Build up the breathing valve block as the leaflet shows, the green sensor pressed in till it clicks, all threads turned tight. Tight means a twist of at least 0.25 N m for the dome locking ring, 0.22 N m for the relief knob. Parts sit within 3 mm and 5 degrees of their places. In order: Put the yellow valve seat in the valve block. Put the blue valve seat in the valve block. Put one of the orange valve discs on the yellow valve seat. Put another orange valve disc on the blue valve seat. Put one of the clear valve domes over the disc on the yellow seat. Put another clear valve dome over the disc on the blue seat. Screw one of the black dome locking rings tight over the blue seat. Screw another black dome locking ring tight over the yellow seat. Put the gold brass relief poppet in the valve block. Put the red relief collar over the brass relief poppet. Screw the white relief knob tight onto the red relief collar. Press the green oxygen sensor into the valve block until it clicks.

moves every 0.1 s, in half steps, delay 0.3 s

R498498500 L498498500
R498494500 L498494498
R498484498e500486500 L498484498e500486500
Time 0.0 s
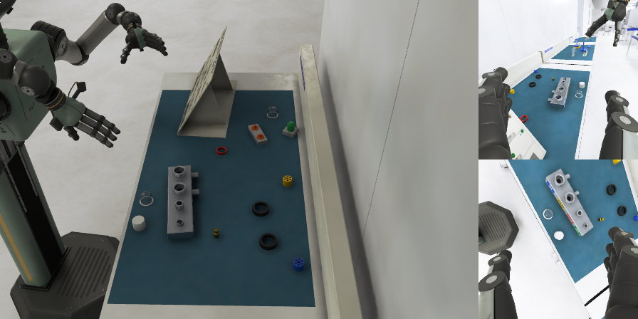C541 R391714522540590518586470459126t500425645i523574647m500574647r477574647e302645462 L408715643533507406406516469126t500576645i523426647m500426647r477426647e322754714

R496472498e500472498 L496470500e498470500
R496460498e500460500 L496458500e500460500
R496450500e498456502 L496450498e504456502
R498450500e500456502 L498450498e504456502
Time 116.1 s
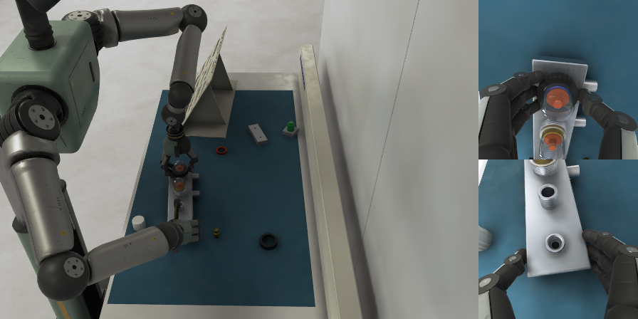C541 R447792502500571570600500499076t500451645i523540646m500545646r477546646e405705399 L442783564500600500600500502051t500534645i523473646m500465647r477472646e455676626

L492498497499612502500e508482490
L492498499499612502500m500511498e507480487
L494498500499614502500e506482489
L493498502499612502500e500496500
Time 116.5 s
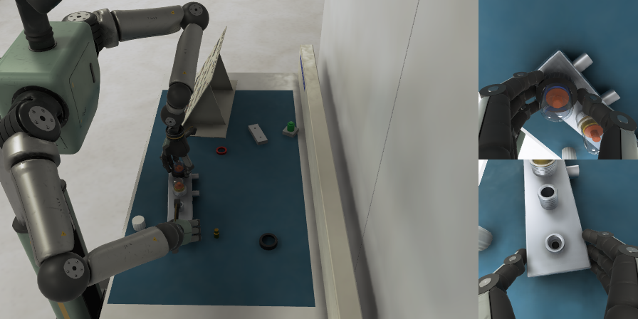C541 R447792502500571570600500500076t500451645i523540646m500545646r477546646e405705399 L442783563501600501562500421051t500533645i523472646m500464647r477471646e457671623

L493498502499610502500e499504508
L494498504499610502500
L496498505499610502500
L496498505499612502500
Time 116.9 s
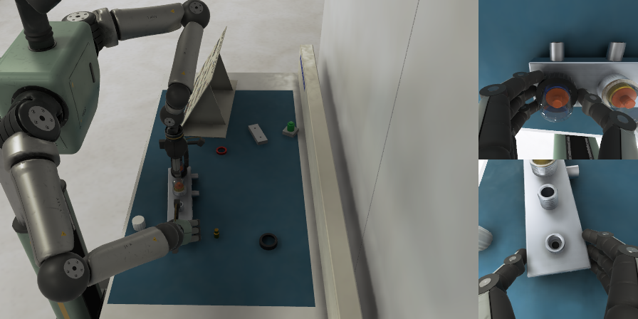C541 R447792502500571571600500500076t500451645i523540646m500545646r477546646e405705399 L442783563500600500493500400051t500533645i523472646m500464647r477471646e458670621

L498498506500610500500
L499498504500604500500
L499498504500564500500
L499498504500524500500
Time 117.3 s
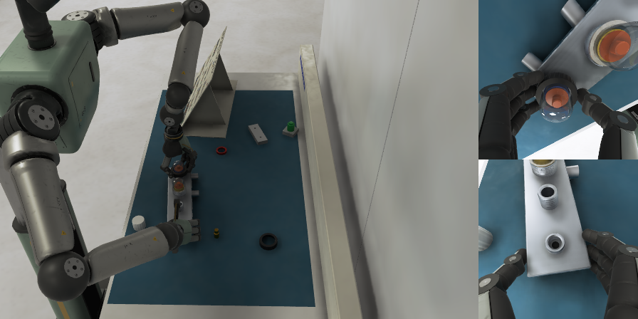C541 R447792502500571571600500500076t500451645i523540646m500545646r477546646e405705399 L441783563500600500422500437051t500533645i523472646m500464647r477471646e458668621

L499498504500504500500
hold
L499498502
Lt500493499m500509499
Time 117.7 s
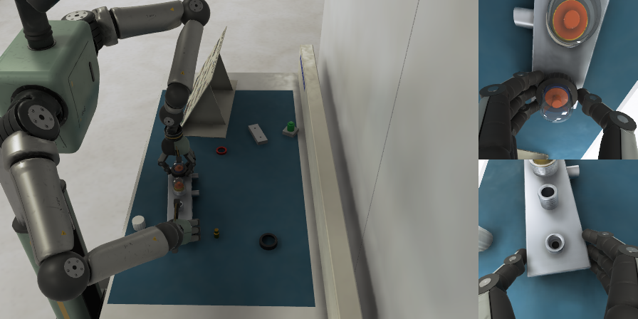C541 R447792502500571571600500500076t500451645i523540646m500545646r477546646e405705399 L441783564500600500402500482051t500533645i523472646m500464647r477471646e458667620

Lt500498500m500503500r500501500
Lt500501500i500499500m500499500r500499500
hold
Li500498500m500499500r500499500
Lt500501500i500498500m500499500r500498500
Lt500503500i500496500m500497500r500496500
Lt500507500i500491501m500494500r500490500
Lt500507500i500490501m500494500
Li500492500m500497499r500493500
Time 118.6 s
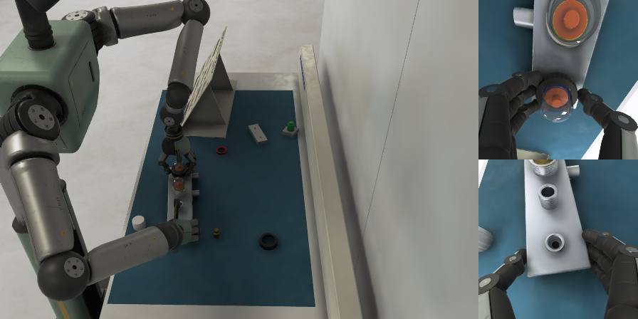C541 R447792502500571571600500499076t500451645i523540646m500545646r477546646e405705399 L441783564500600500402500482055t500535645i523471646m500462647r477469646e458666620

Lm500500499
Lm500502499
L497498501500492500500i500499500
L497498501500454500500m500501500
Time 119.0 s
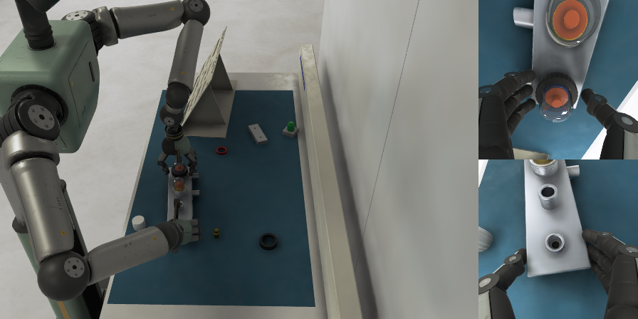C541 R447792502500571571600500499076t500451645i523540646m500545646r477546646e405705399 L441783564500600500402500482067t500542645i523461646m500457647r477460646e458666620

L497500501500414500500e497512509
L498500499501394498500
L498498499501390498500
L498498499501390498500e497516509
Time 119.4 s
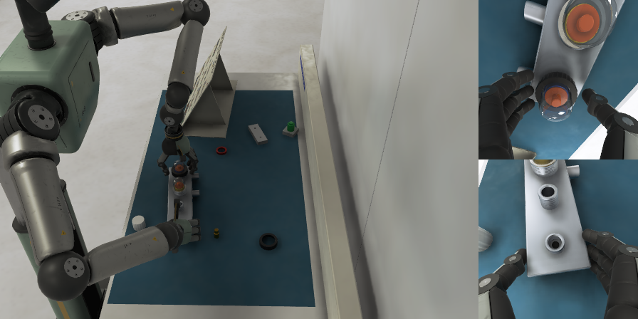C541 R447792502500571571600500499076t500451645i523540646m500545646r477546646e405705399 L441783564500600500408500460066t500542645i523460646m500459646r477459646e458667620

L498500499501390498500
L498500499501388498500
L498498499499390497500e495510507
L498500499500390500500
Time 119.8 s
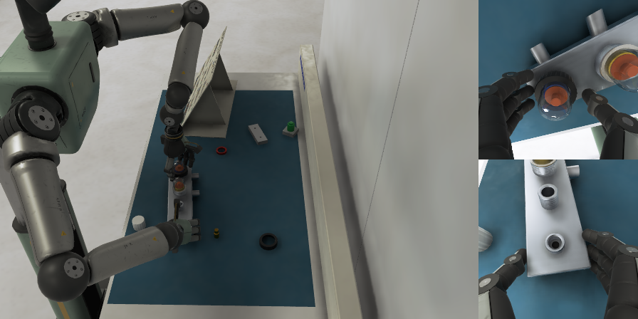C541 R447792502500571571600500499076t500451645i523540646m500545646r477546646e405705399 L441783563500600500467500406066t500542645i523460646m500459646r477459646e457671622

L500500500500390500500
L500500500501390498500
L501498503501390498500
L501498503501390498500e496510505
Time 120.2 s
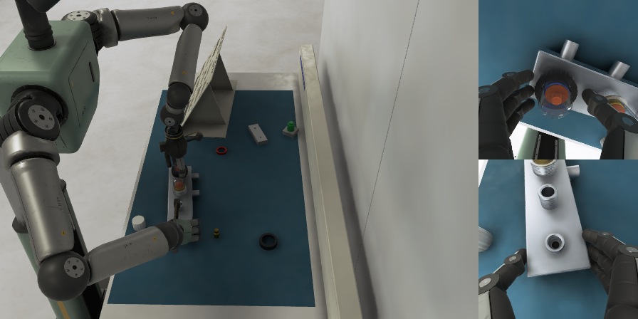C541 R447792502500571571600500499076t500451645i523540646m500545646r477546646e405705399 L441783563500600500548500412066t500542645i523460646m500459646r477459646e456674624

L499498502501390498500
L499498502501390498500
L499500504501388498500
L497500503500388500500e493514508
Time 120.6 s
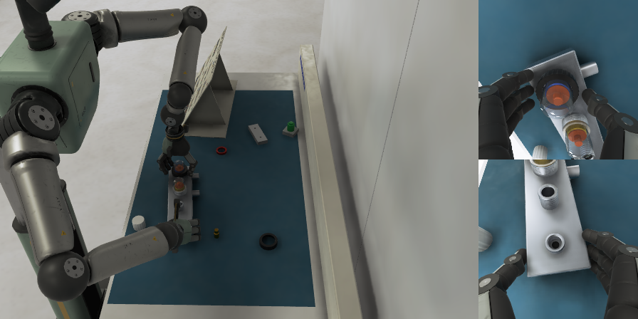C541 R447792502500571571600500499076t500451645i523540646m500545646r477546646e405705399 L442783563500600500597500475066t500542645i523460646m500459646r477459646e455677626

L497500503500390500500
L497500501501390498500
L497498501501392498500e496510505
L499498504501392498500e499500504
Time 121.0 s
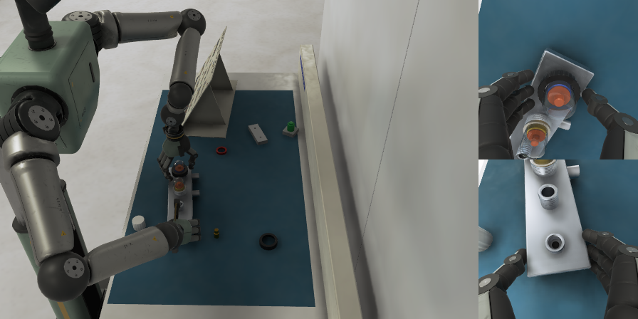C541 R447792502500571571600500499076t500451645i523540646m500545646r477546646e405705399 L442783563500600500584500555066t500542645i523460646m500459646r477459646e454681628

L497500503500388500500e503488499
L497500503500390500500
L497498501501398498500e499502502
L497498501501436498500
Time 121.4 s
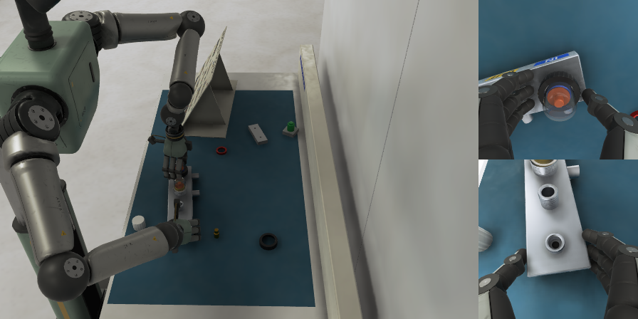C541 R447792502500571571600500499076t500451645i523540646m500545646r477546646e405705399 L442783564500600500517500599066t500542645i523460646m500459646r477459646e453683629

L497498501500476500500
hold
hold
Lt500498500i500502500m500502500r500502500
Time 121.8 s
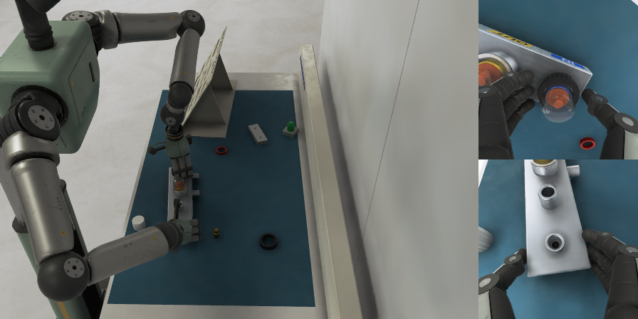C541 R447792502500571571600500499076t500451645i523540646m500545646r477546646e405705399 L442783564500600500459500591066t500542645i523460646m500459646r477459646e453682629

Lt500495500i500505500m500505500r500505500
Lt500491500i500509500m500509500r500509500
Lt500489500i500511500m500511500r500511500
Lt500488500i500511500m500511500r500511500
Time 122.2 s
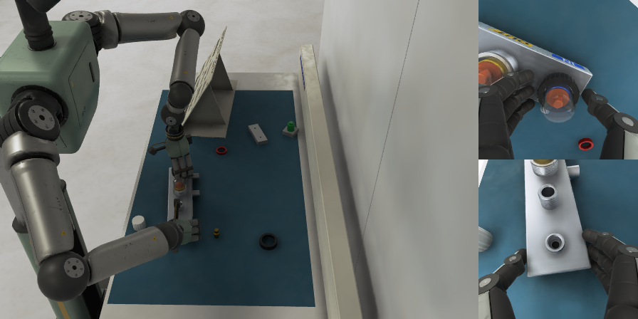C541 R447792502500571571600500499076t500451645i523540646m500545646r477546646e405705399 L442783564500600500458500591064t500542645i523460646m500460646r477460646e453682629

Lt500495499i500500499m500502500r500501500
Lt500489497i500500499m500505499r500500499
Lt500484496i500502499m500509498r500503499
L498500499500508500500m500510498
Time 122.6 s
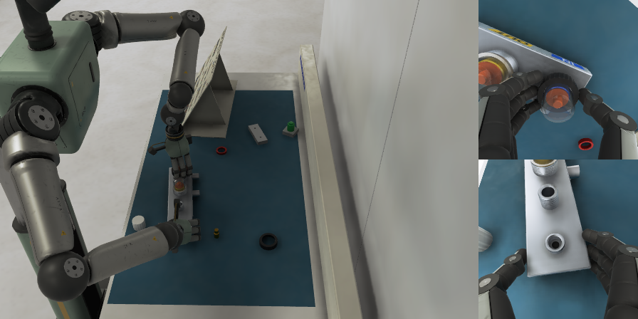C541 R447792502500571571600500499076t500451645i523540646m500545646r477546646e405705399 L442783564500600500458500591052t500535646i523472646m500465647r477471647e453682629

L500498500500546500500t500482496i500507500m500515498r500507499
L501498498500588500500r500507499
L501498498500608500500i500505499m500516497e508486490
L501498496499612502500
L499500496499612502500t500482495i500503499e510482491
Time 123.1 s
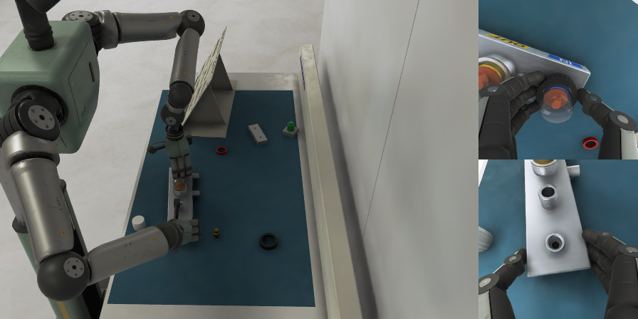C541 R447792502500571571600500499076t500451645i523540646m500545646r477546646e405705399 L442783564500600500472500596051t500533645i523473646m500464647r477471646e453682629

L499498496497614501500
L498498493498614499500
L498498493498614499500e508482488
L498498493499614502500
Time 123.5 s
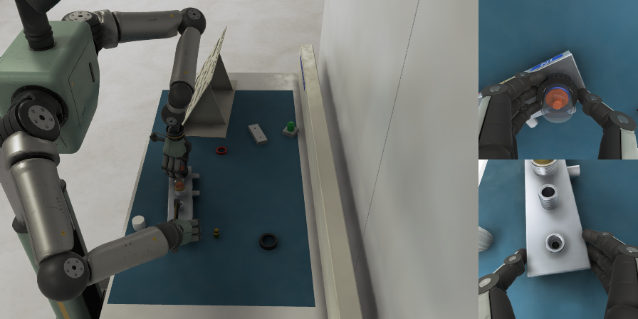C541 R447792502500571571600500499076t500451645i523540646m500545646r477546646e405705399 L442783564500600501550500587051t500534645i523475646m500465647r477472646e454679628

L496498492499612502500
L496498494497612501500
L494498494497614501500e507482487
L493498495499614502500e509482482
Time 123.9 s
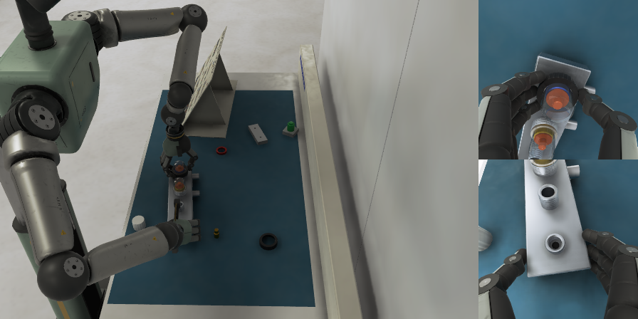C541 R447792502500571570600500499076t500451645i523540646m500545646r477546646e405705399 L442783564500600501598500521051t500534645i523474646m500465647r477472646e456675626

L493498495499612502500e507484486
L493498495499612502500e507484486
L492498497499612502500e507482486
L492498499499614502500e503498499
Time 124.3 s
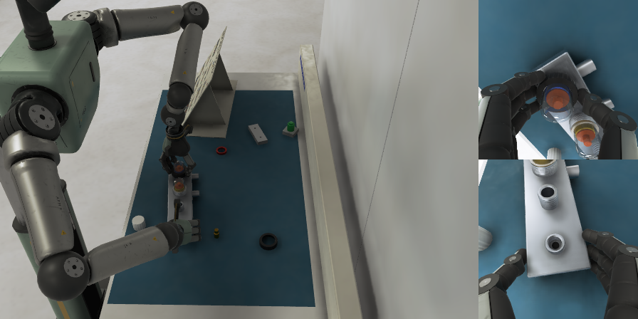C541 R447792502500571570600500499076t500451645i523540646m500545646r477546646e405705399 L442783564500600500581500441051t500533645i523474646m500465647r477472646e457672623

L493498502499612502500e496508505
L495498502499600502500
L495498502499588502500
L496498505500582500500
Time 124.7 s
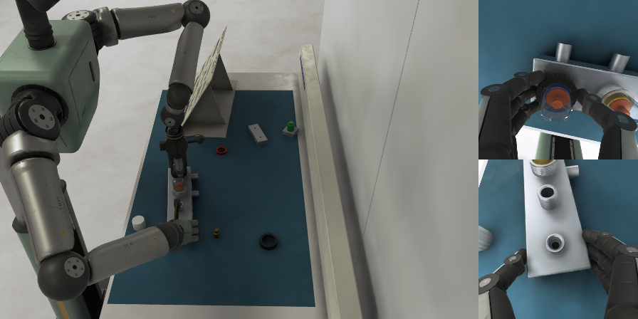C541 R447792502500571571600500500076t500451645i523540646m500545646r477546646e405705399 L442783563500600500511500401051t500533644i523474646m500464647r477471646e458670621

L496498505500582500500e498504506
L499498504499582502500t500483496i500506499r500504499
L499498502499582502500
L502498501498584499500i500510497r500500499
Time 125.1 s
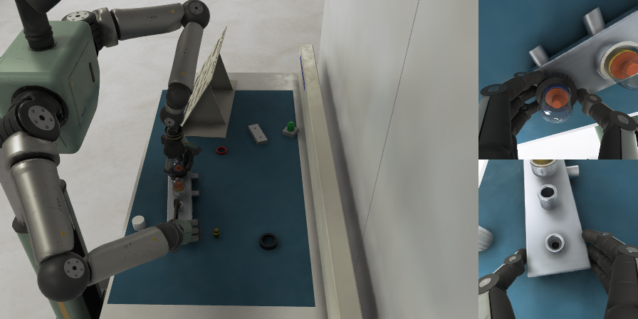C541 R447792502500571571600500500076t500451645i523540646m500545646r477546646e405705399 L441783563500600500446500416050t500533644i523473646m500465647r477473646e458670621

L501498496498578499500
L498500499500550500500
hold
hold
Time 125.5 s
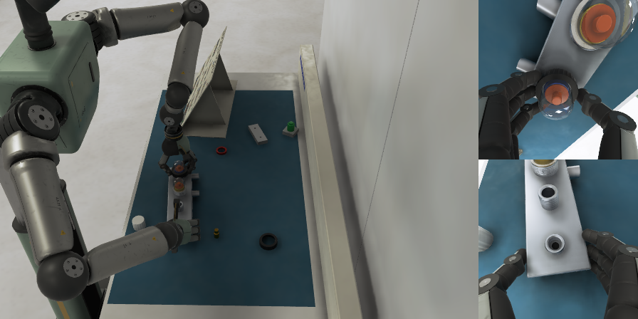C541 R447792502500571570600500499076t500450645i523540646m500544646r477546646e405705399 L441783564500600500408500460050t500532644i523470646m500464647r477475645e458669622

Rt500506501m500497501
Rt500505501r500497500 L497498497499504502500t500488497i500509498m500513498
Rt500502500m500499500r500499500 Lt500496499i500503499m500504499
R499496504t500500499i500501500m500500499r500501500 L497496497t500501500i500499500m500499500
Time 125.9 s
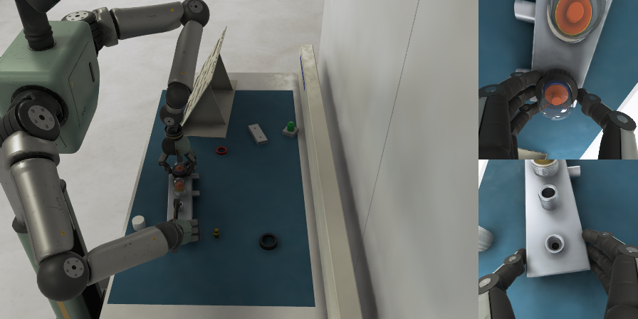C541 R447792502500571571600500499076t500450645i523540646m500544646r477545646e405705399 L441783564501600501402501480050t500532644i523470646m500464647r477475645e458668621

Rm500501499 Lr500499500
R499498502t500499500i500502500m500502500r500501500 Lt500501500r500498500
Ri500502500m500502500r500502500 Lt500501500i500499500m500499500
R498496499t500497500i500504500m500504500r500504500 Lt500503500i500498500m500498500r500496500
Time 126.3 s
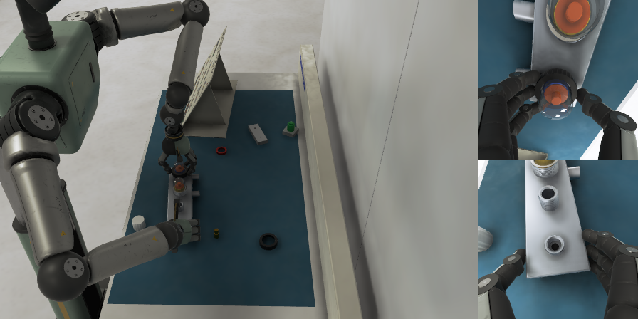C541 R447791502500571571600500499078t500449644i523540646m500545646r477546646e405705399 L441783564500600501402500481053t500533644i523468646m500462647r477475645e458668621

R498486499t500494500i500509500m500507500r500507500 Lt500507500i500493500m500494500r500489501
R498474499501500498500t500492500i500514500m500509500r500509500 Lt500510500i500490500m500490500r500481501
R499456502498496495500t500495500m500507500r500506500 Lt500512501i500489501m500489500r500482501
R502442501495488490500t500499500 L497498501t500513501i500488501m500489500r500486501
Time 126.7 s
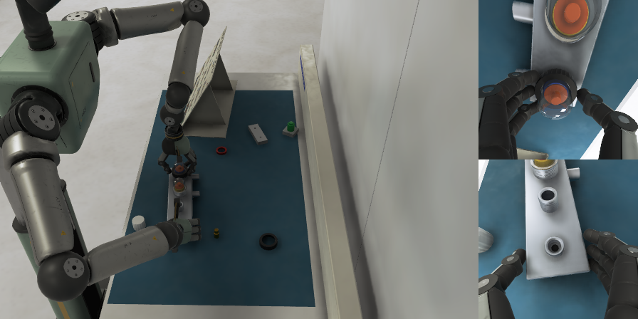C541 R447791502500571571600500499083t500447644i523543646m500548646r477549646e405705399 L441783564500600500402500482057t500535644i523466646m500460647r477472645e458668621

R510438501490474475500 L497486501t500513500i500488500m500490499r500489500
R519442500485460465500 L499472502t500513500i500488500m500489500r500490500
R534448499483450458500 L499456502t500510500r500491500
R547458498481448457500 L499448502m500496500
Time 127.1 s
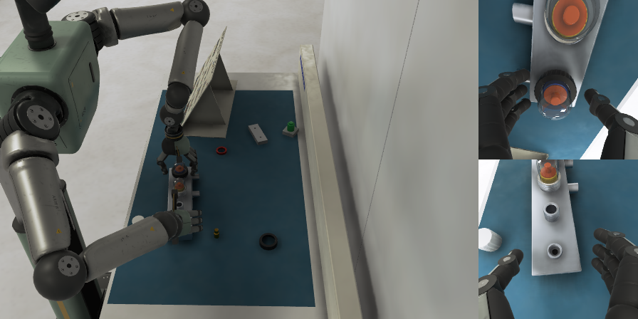C541 R448781502501572569600494505095t500442644i523555646m500555646r477555647e405701397 L441782564500600500402500482082t500548645i523452647m500448647r477452647e458668621

R558468497481446459500e565478527 L504442501498496499500m500501500
R563480497480444461500 L509446503498488499500r500499500
R567490496479440463500 L515460505496468501500m500502500
R567496496480440465500 L520476505491444501500
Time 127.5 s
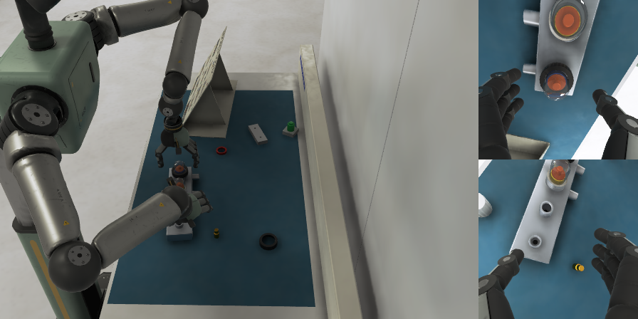C541 R457771501501581559584468543095t500443644i523556646m500555646r477555647e413697399 L441773564500600500402500482101t500558645i523443647m500439647r477442647e457662622

R566498498480440467500 L526484505487426502500
R565498497482438468500 L530486506486418504500m500501500
R565496497481436470500 L531488507485414505500e468504554
R563496495480438474500 L532490505485412507500
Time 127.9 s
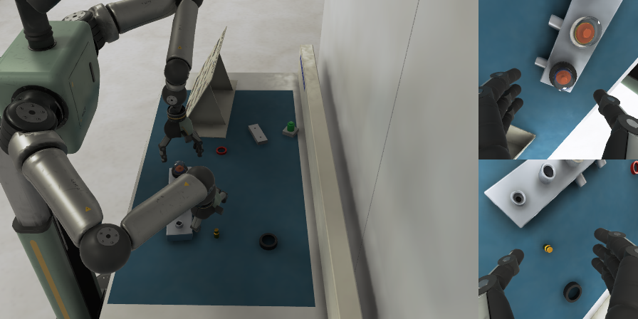C541 R472769500500588547546459578095t500442644i523556646m500556646r477555647e427693407 L446765564500600495412498452100t500559645i523443647m500441647r477442647e453656629

R566496494479436476500 L536494506485410512500
R567500496481434476500 L536496506484410516500
R565506496482434479500e551468565 L536496506484414516500
R563514495481432483500 L535498504483414517500
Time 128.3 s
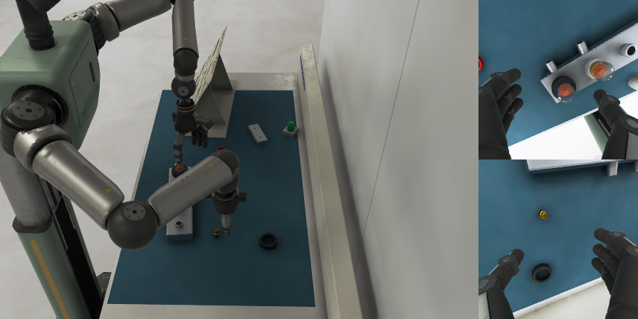C541 R487769498500594533495467594095t500442644i523556646m500556646r477555647e439688417 L453763565502599484460486409100t500559645i523443647m500442647r477442647e446658641

R559522495480432484500 L535498504483412519500e476514525
R554530496481432487500 L537498504483414524500
R553536495482432490500 L537500504482416526500
R548540496482436491500 L534502506484416528500
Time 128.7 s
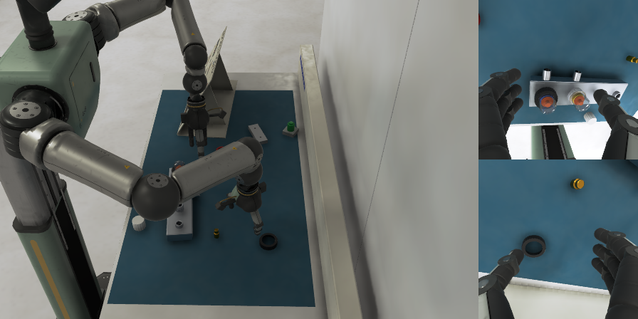C541 R501772497499598520446483582095t500442644i523556646m500556646r477555647e450682431 L462762566503596473526473407100t500559645i523443647m500442647r477442647e440663649

R539534497483442494500 L534500506482416532500
R529528497487454495500 L534500506482418532500
R518520498492470497500 L533504508482420534500
R507512498496482499500 L525506509483420536500e488518511
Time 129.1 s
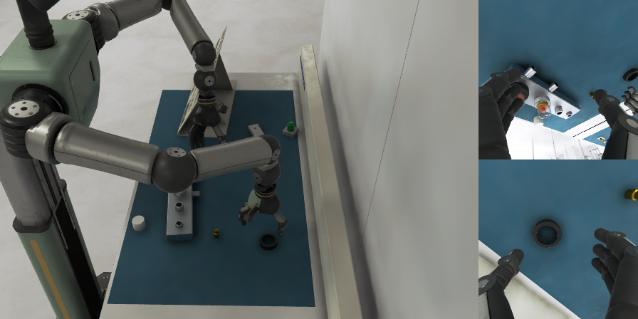C541 R513780496499600506412497547095t500442644i523556646m500556646r477555647e457679449 L470762567504592462581475447100t500559645i523443647m500442647r477442647e435666654

R501504498498492499500 L500508511482420540500e476520519
L473508510481424542500e460524528
L461508507480424544500e456520529
L457508506481424546500
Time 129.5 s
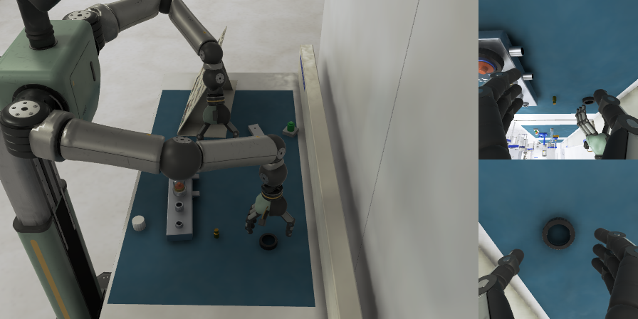C541 R517784496500600500404499528095t500442644i523556646m500556646r477555647e460681460 L477764569505588452600498506100t500559645i523443647m500442647r477442647e431671658

L460508505481426548500
L461510503479428552500
L461510503481430553500
L460510505481432555500
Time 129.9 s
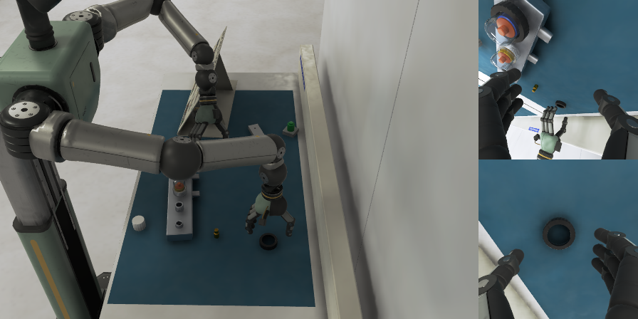C541 R517784496500600500404500528095t500442644i523556646m500556646r477555647e460681460 L469765571506581442576534556100t500559645i523443647m500442647r477442647e421675664

L460512505479432558500
L460514505479434558500
L461514503479436560500
L463514504478438562500e476500508
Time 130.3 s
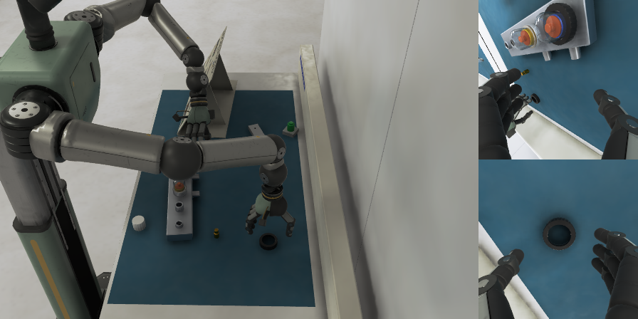C541 R517784496500600500404500528095t500442644i523556646m500556646r477555647e460681460 L460768573507573432511567574100t500559645i523443647m500442647r477442647e409679670

L463514504479440565500e476504507
L462514506478442567500e476504507
L460516505478444567500
L463516504478446567500
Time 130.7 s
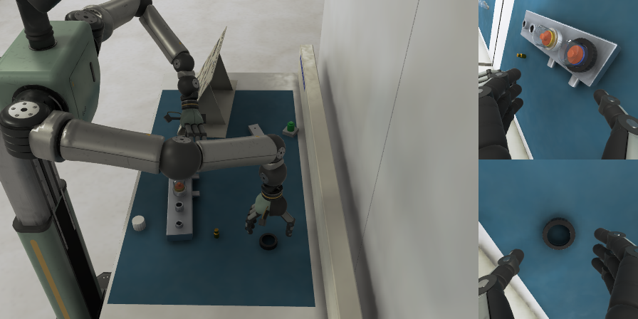C541 R517784496500600500404500528095t500442644i523556646m500556646r477555647e460681460 L453771573508566425455569556100t500559645i523443647m500442647r477442647e403680671

L464516504480450567500
L469512504482458562500
L474508501484468550500
L478508501489474538500
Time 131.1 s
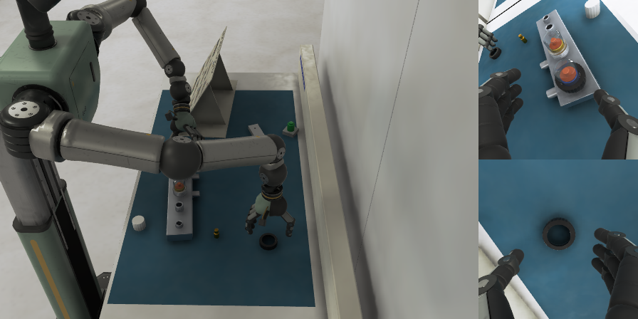C541 R517784496500600500404500528095t500442644i523556646m500556646r477555647e460681460 L445775575509556418407534513100t500559645i523443647m500442647r477442647e397681673

L485506501493482527500
L490502499494488517500
L494500498497494508500
hold
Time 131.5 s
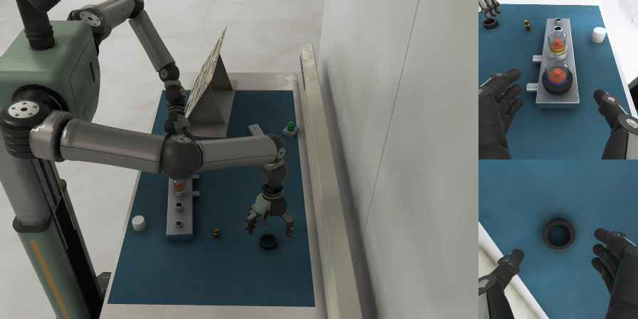C541 R517784496500600500404500528095t500442644i523556646m500556646r477555647e460681460 L441777576509551415400506493100t500559645i523443647m500442647r477442647e395682673

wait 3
R497498497 L498498495
R496498494
hold
hold
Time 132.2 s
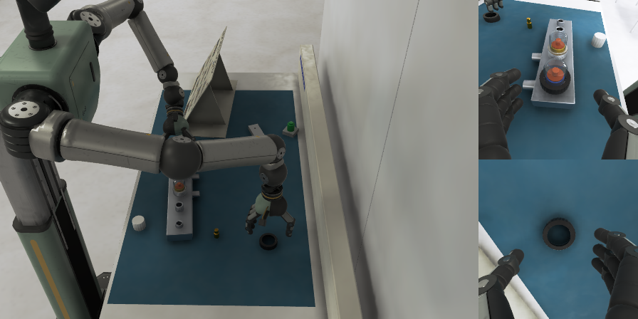C541 R517784496500600500404500528095t500442644i523556646m500556646r477555647e460681460 L440777576510550414401500489100t500559645i523443647m500442647r477442647e395683673

hold
R496510494t500507500i500496500m500496500r500496500 L500506494
R494524492t500508500i500494500m500494500r500493500 L502514488
R494536492r500495500 L504526482
R494538494t500502500i500494500m500494500r500495500 L507534481
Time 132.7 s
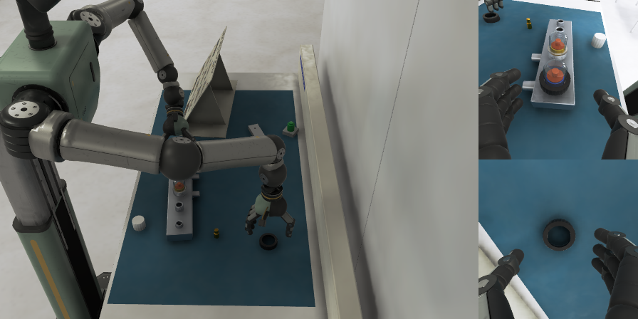C541 R517784495500600500404500528095t500442644i523556646m500556646r477555647e460681460 L440777575510550414401500489100t500559645i523443647m500442647r477442647e395683673

R495532496i500494500m500494500r500495500 L505534487500500500500
R497526497t500501500 L501530492
R496512499t500503500 L499524496
Rt500504500 L497520497
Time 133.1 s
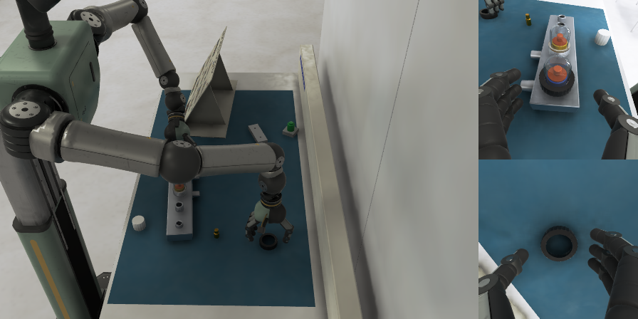C541 R516791494500600500404500528083t500449644i523550646m500549646r477549646e459685461 L442782572509550414401500489100t500559645i523443647m500442647r477442647e399687671

Rt500503500i500498500m500498500r500498500 L496510499
Rt500509500i500495500m500495500r500494500
Rt500502500i500500501m500500501r500499500
Ri500501500m500502500r500501500
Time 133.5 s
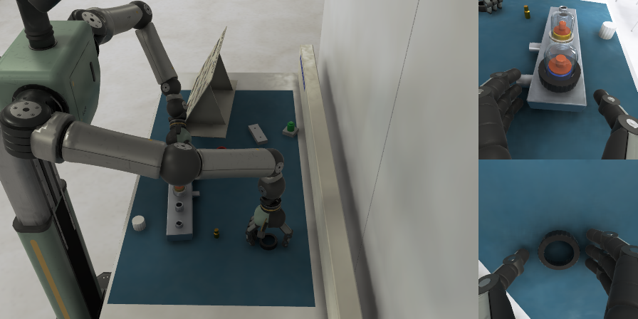C541 R516795494500600500404500528077t500451645i523545646m500545646r477546646e459687462 L442788571509550414401500489100t500559645i523443647m500442647r477442647e402691669

Rt500501500i500498500m500498500r500498500 Lt500499500i500501500m500501500r500501500
Rt500505500i500493500m500493500r500494500 Lt500495500i500504500m500505500r500505500
Rt500509500i500490500m500490500r500490500 Lt500492500i500508500m500508500r500508500
Rt500511500i500489500m500489500r500489500 Lt500490500i500510500m500510500r500510500
Rt500512500i500489500m500488500r500488500 Lt500491500i500504500m500505500r500505500
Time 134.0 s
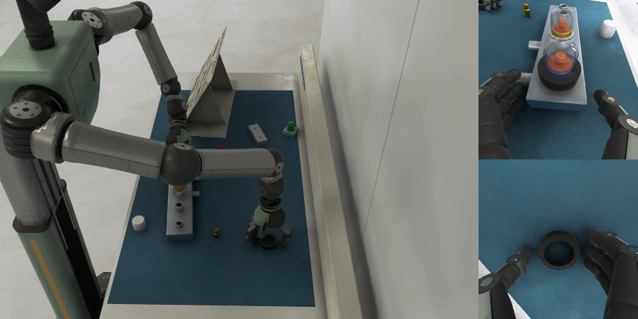C541 R516795494500600500404500528070t500455645i523543647m500543647r477542646e459687462 L442789572509550414401500489099t500559645i523443647m500442647r477442647e402691669

Rt500512500i500495500m500494500r500494500 Li500504500m500505500r500505500
Rt500499500i500495500m500500499r500495500 Lt500503500i500500499m500501500r500501500
Rt500501500i500499500m500497499r500499500 Lt500503500i500503500m500503500r500503500
Rt500505499i500497500m500493499r500498500 Lt500498500i500504500m500504500r500505500
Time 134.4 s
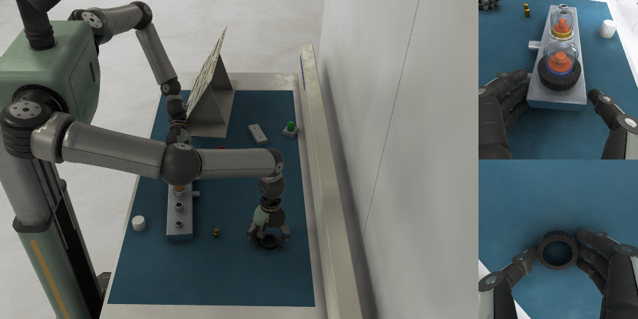C541 R516795494500600500404500528052t500464645i523532647m500534647r477531647e459687462 L442789572509550414401500489082t500550645i523451647m500451647r477451647e402691669

Rt500511498i500496499m500492499r500496499 Lt500493500i500505500m500506500r500506500
Rt500512498i500496499m500492499 Li500504500
Rt500512498i500495499m500490499r500496499 Lt500491500i500507500m500509500r500509500
Rr500496499 Lm500509500r500510500
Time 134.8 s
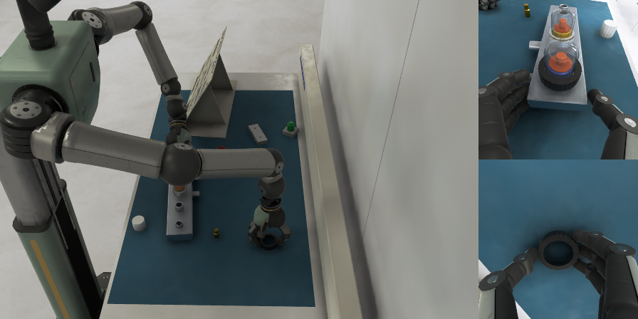C541 R516795494500600500404500528052t500465645i523528647m500534647r477527647e459687462 L442789572509550414401500489079t500550646i523455647m500453647r477453647e402691669

R497486497 Lt500491499m500510499
R496472499500496500500 Li500503500
R496456499500484500500 Lt500492500i500501500m500509500
R491442501500470500500 Lt500495500m500508500r500508500
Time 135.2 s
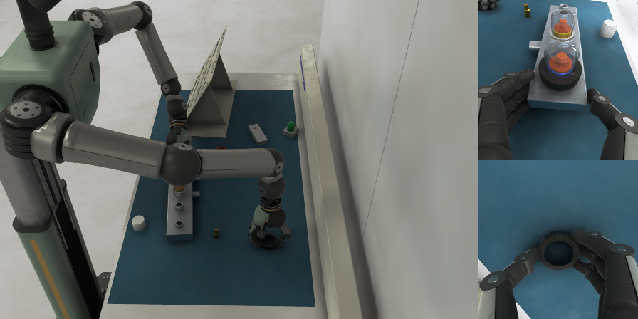C541 R516795494500600500404500528051t500466645i523527646m500535647r477527646e459687462 L442789572509550414401500489076t500547646i523461647m500454647r477454647e402691669

R486432504500452500500 Lt500497500i500498500m500506500r500507500
R483426507500438500500 Lt500498500i500497500r500506500
R473426511500430500500e501432485 Lt500499500m500505500
R462426518500426500500 Lr500505500
